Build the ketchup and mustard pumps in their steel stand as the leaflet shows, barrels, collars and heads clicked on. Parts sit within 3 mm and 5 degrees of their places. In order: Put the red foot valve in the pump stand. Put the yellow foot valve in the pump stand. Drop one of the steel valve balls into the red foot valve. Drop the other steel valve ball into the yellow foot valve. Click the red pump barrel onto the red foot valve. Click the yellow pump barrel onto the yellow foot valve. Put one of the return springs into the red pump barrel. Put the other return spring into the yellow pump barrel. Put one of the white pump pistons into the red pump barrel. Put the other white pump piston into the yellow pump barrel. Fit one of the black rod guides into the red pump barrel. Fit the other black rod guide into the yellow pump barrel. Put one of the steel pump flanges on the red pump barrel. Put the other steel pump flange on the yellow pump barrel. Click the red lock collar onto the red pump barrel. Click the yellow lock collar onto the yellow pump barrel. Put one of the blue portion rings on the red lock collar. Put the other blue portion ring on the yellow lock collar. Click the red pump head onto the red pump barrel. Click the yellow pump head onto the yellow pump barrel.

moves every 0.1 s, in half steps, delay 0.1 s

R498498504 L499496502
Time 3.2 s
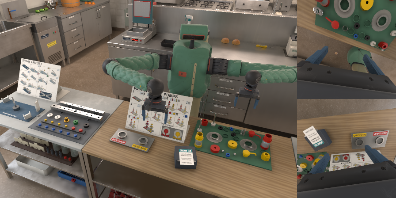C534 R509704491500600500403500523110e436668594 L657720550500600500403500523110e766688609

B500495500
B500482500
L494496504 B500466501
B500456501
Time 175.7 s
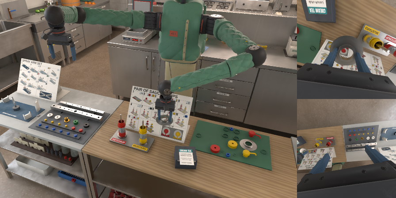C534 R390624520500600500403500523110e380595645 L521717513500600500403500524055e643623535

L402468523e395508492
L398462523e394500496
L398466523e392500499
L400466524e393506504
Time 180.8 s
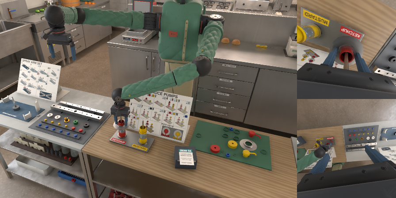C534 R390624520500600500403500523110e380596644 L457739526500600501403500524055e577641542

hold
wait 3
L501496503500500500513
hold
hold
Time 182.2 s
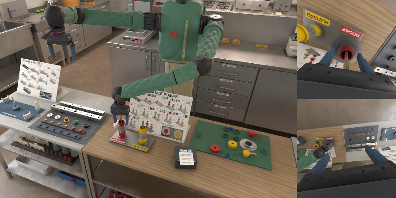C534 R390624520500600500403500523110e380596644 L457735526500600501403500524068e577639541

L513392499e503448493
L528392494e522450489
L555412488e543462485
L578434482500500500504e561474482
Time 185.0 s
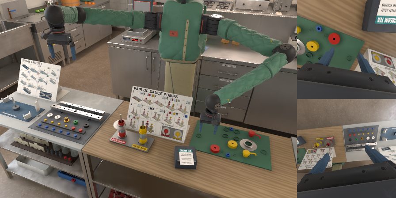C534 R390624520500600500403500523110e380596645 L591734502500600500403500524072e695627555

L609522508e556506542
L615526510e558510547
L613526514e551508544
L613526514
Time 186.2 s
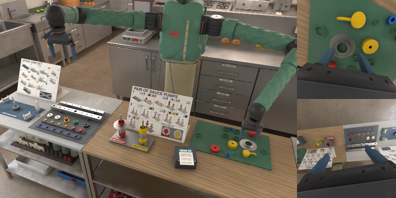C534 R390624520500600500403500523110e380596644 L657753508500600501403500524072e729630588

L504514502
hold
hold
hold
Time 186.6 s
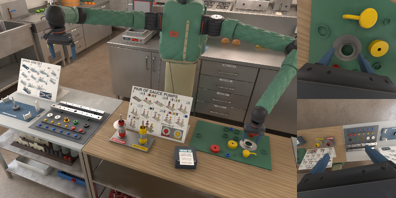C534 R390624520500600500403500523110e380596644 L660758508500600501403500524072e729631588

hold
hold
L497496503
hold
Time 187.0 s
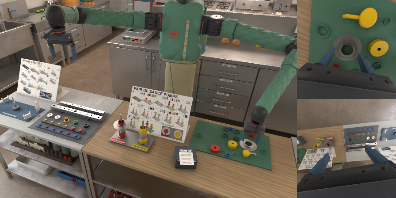C534 R390624520500600500403500523110e380596644 L660757508500600500403500524072e729631588

hold
L499498502
hold
hold
L499512502
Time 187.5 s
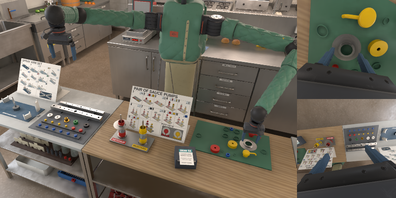C534 R390624520500600500403500523110e380596644 L659758508500600500403500524072e729631588

L499526502
L499530502e478510474
L500524500498498499500
L500512500
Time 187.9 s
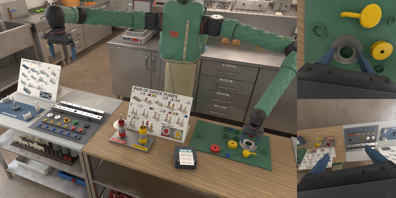C534 R390624520500600500403500523110e380596644 L659763508500600500403500524072e728633586

hold
hold
L499494502500500500473
L499496502
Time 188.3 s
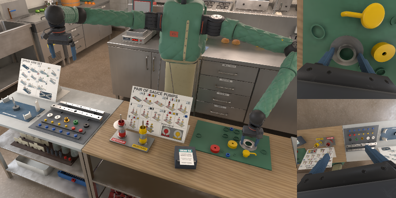C534 R390624520500600500403500523110e380596644 L659764508500600500403500523072e727633585

hold
hold
hold
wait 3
L495480502
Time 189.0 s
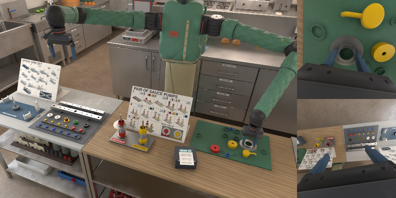C534 R390624520500600500403500523110e380596644 L659764508500600500403500523054e727633585

L484462502
L457446500
L430442502
L407444501e464490455
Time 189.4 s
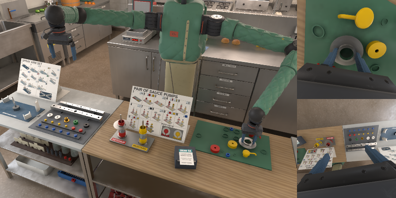C534 R391624520500600500403500523110e380596644 L655758508500600500403500523054e727632585

L397450499e453490444
L393456498e445496439
L392458499e444498441
L395460503e442500442
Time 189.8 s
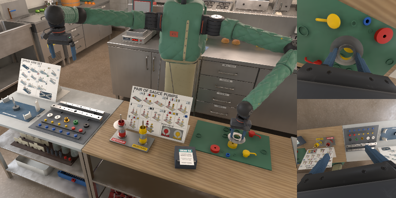C534 R390624520500600500403500523110e380596644 L634748507501600500403501523054e720629577

L395460503e436498440
L393458502e430494437
L396458501
L393458502
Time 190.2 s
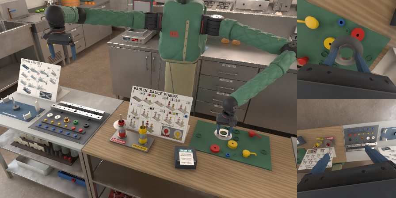C534 R390624520500600500403500523110e380596644 L612740507501600500403501523054e710628566

L395458505e422496442
L395460505e417492443
L395458505499500502500e418496447
L395460505e416502451
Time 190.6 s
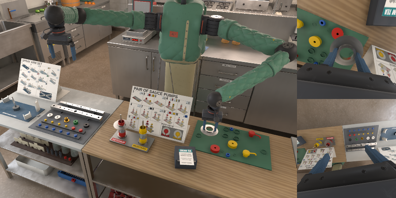C534 R390624520500600500403500523110e380596644 L590732507501600500403501523054e696626555

L394460507e410498451
L396460505e408496454
L396460505e408496456
L394456507499502502500e406492460
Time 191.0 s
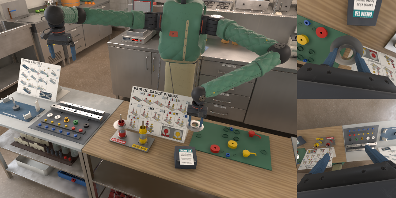C534 R390624520500600500403500523110e380596645 L567724508500600500403500523054e680624546

L397462508e405496464
L396454507
L397460508
L395458509e397498473
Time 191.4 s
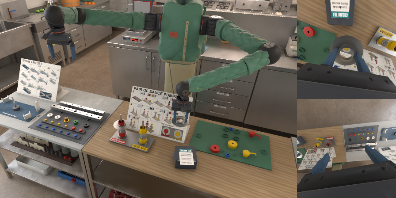C534 R390624520500600500403500523110e380597644 L545716509500600500403500524054e662621539

L395458509e393492476
L396458507e392494480
L393460508e388504483
L397464508e392506489
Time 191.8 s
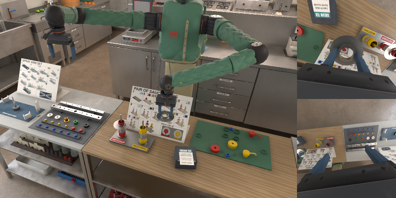C534 R390624520500600500403500523110e380596645 L522708510500600500403500524054e642618534

L399476509e389508492
L406500507e389516496
L422526507
L444560505
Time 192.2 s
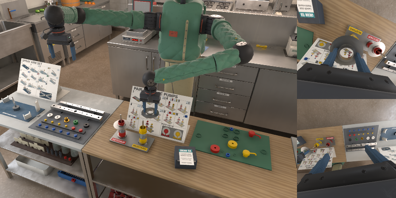C534 R390624520500600500403500523110e380596645 L500704511500600500403500524054e622618533

L466582504
L488594502e457566506
L499586502e463560507
L504562502e472546506
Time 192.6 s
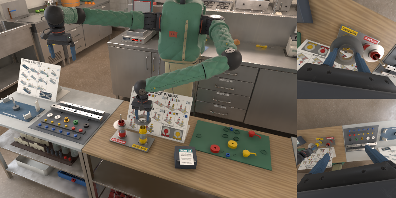C534 R390624520500600500403500523110e380596644 L491720512500600500403500524054e612628533

L503538503
R503496503 L502514501
hold
hold
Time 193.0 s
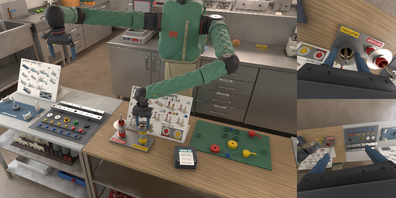C534 R390624520500600500403500523110e380596645 L491730512500600500403500524054e610633534

hold
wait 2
L506496502
hold
hold
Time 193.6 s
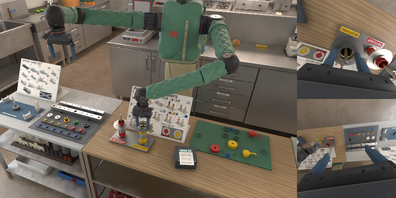C534 R390624520500600500403500523110e380596645 L491730512500600500403500524054e610633534

L504496502
hold
L502496501503500499500
L502498501507500499500
L502498501514500497500
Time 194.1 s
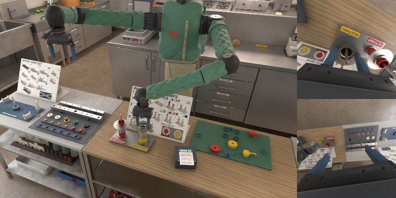C534 R390624520500600500403500523110e380596645 L492730512500600501403500524054e611633534

L501500498519500497500
L501500498519500495500
L501502498
L504504502
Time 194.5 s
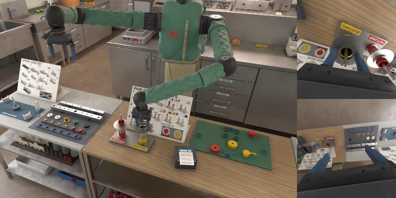C534 R390624520500600500403500523110e380596645 L491731511503599513403500524054e608637534

L504504506
L505500509495500502500
L503500508485500505500
L503502503475500507500e496490498
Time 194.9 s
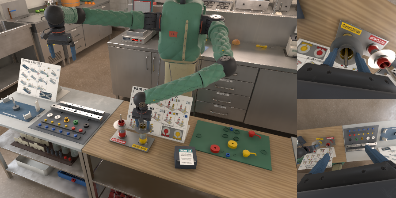C534 R390624520500600500403500523110e380596645 L492732512502599511403500524054e608638535

L504504502481500505500
L503504499490500503500
L500506500
L500508500
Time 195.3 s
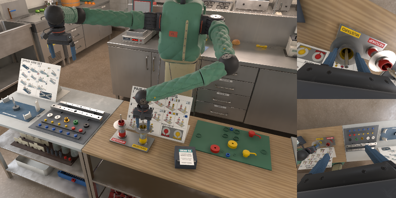C534 R390624520500600500403500523110e380596645 L492734512500600500403500524054e610635534

L502508501
L504506502
L503506503
L504508502
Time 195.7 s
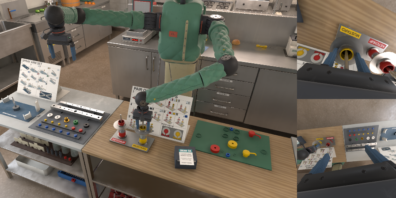C534 R390624520500600500403500523110e380596645 L492736512500600500403500524054e610636534

L502508501
L502508501
hold
L503500503
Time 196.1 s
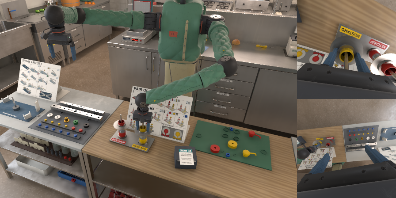C534 R390624520500600500403500523110e380596645 L492739512500600500403500524055e609638535

hold
hold
L504498502500500500513
hold
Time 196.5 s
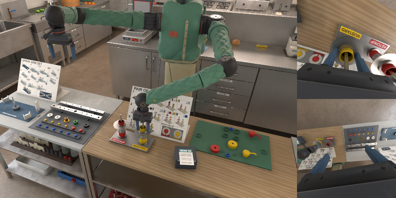C534 R390624520500600500403500523110e380596645 L492739512500600500403500524054e609638535

L501498503
hold
hold
hold
L504478502
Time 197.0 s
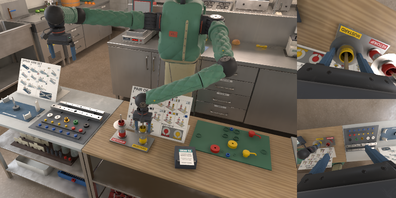C534 R390624520500600500403500523110e380596645 L491739512500600500403500524067e609638535

L504454502e492484499
L504424500e497466497
L506404500e500458496
L520400499500498500500e515460495
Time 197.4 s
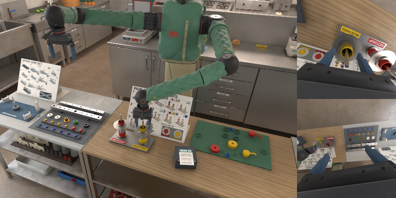C534 R390624520500600500403500523110e380596645 L492731512500600500403500524067e611633534

L538412496500494500500e528462496
L563438493500492500500e546474497
L579470491500490500504e559490498
L597506490500486500500e570510503
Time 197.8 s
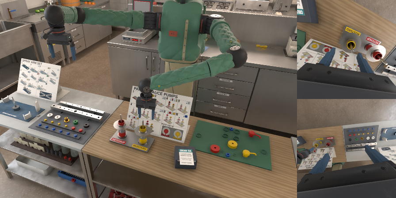C534 R390623520500600500403500523110e380595645 L499713511500600499402500520067e620623533

L605524486500486500500e576518505
L609534486502486501500e577516507
L608544490503486499500
L607540487501486498500
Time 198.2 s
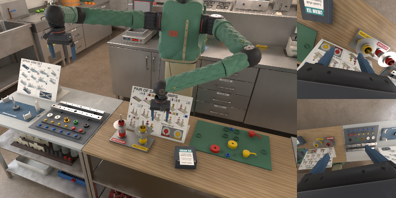C534 R390624520500600500403500523110e380596645 L519718508499600499401499511071e639623534

L607540487500486500500
L609544488500486500500e570528518
L609542486500486500500e570518520
L609542486500486500500e563522521
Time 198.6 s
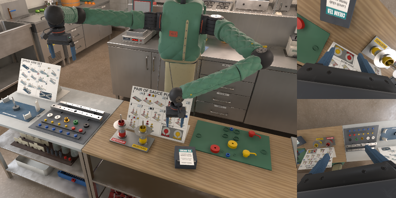C534 R390624520500600500403500523110e380596645 L541727505500600500400500501071e657627538

L607540485500484500500e564524524
L607542487500484500500e559522524
L609546488500486500500e559524526
L607540487500486500500e554520526
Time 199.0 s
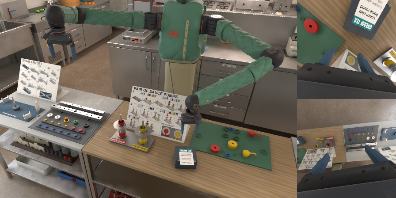C534 R390624520500600500403500523110e380596645 L564736502500600500401500489071e673630544

L609540488501486498500
L609542488500486500500
L605542486500486500500
L600542487500486500500e536518523
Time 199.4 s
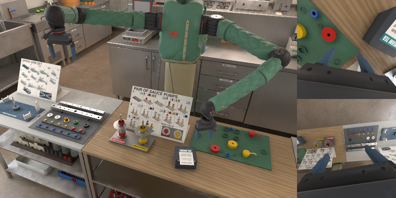C534 R390624520500600500403500523110e380596645 L585745500500600500402500480071e688633551

L584540489500488500500
L556534495
L528526501
L509512499498500499500
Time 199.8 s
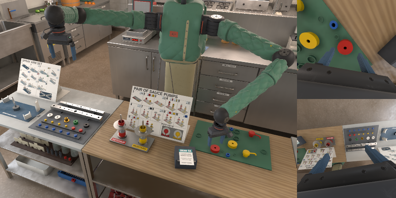C534 R390624520500600500403500523110e380596645 L603754497500600501404500472071e696636557

hold
hold
hold
hold
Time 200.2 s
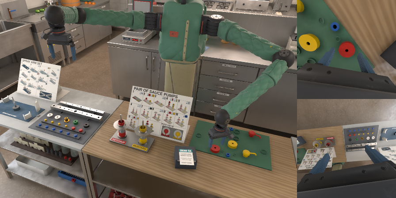C534 R390624520500600500403500523110e380596644 L604756497500600500404500472071e697637557

hold
hold
L499498502
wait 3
L501518503
